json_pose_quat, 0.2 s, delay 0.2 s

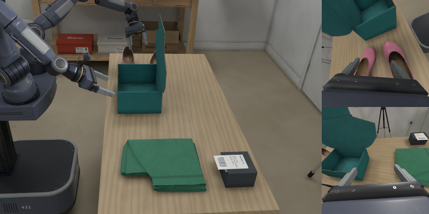R 461 -299 232, 83 23 -51, 22 -97 -8, 110. L 611 334 145, 18 -62 -76, -87 26 -42, 92. Base. Camera 521 -1537 926, 11 83 -54, 99 -10 5
{"right": {"position": [0.461, -0.299, 0.232], "rotation": [0.088, -0.867, -0.076, -0.485], "gripper": 0.110}, "left": {"position": [0.611, 0.334, 0.145], "rotation": [0.099, 0.511, -0.788, 0.330], "gripper": 0.092}, "base": [0.000, 0.000, 0.000]}

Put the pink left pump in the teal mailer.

{"right": {"position": [0.502, -0.309, 0.254], "rotation": [0.038, -0.884, -0.064, -0.461]}, "left": {"position": [0.688, 0.373, 0.138], "rotation": [0.001, 0.522, -0.819, 0.239]}}
